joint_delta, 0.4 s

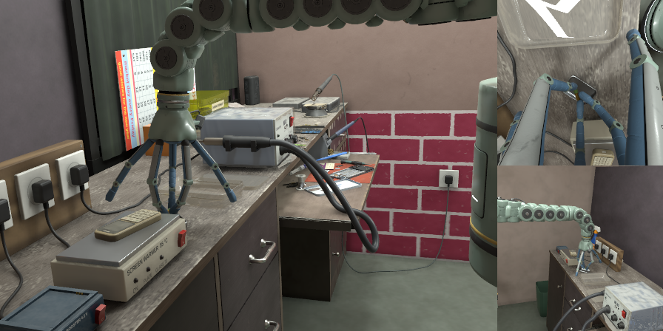R joints -19 31 7 -1 4 28 -109, 692 135 32, 8 7 -99, -43 90 3, 15, tips 0 -19 191, 122 -40 179, 2 2 190, -12 16 192, -122 -40 179. Torso joints 143. Camera 239 988 361, 31 -92 -25, -95 -31 -5

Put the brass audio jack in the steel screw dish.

R504508497496505497501485t500502500i500500500m500500500r503498499l500500500
